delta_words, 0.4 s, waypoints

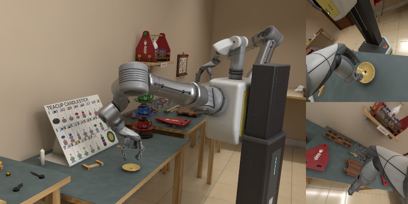R 365 238 2114, 0 100 0, -76 0 65, 104, tips 9 -10 133, 25 112 135, 7 113 135, -11 113 131. L -71 510 1338, 0 100 1, -92 1 -38, 38, tips 14 -23 134, 26 -77 135, 7 -78 135, -11 -44 71. Base. Camera 570, 1 19 98, 100 -5 0

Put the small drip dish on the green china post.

R right 0 tipaway 0 L down 14 near 12 tipnear 1 cw 3 open 1t500500500m500500500r500500499 B500500500
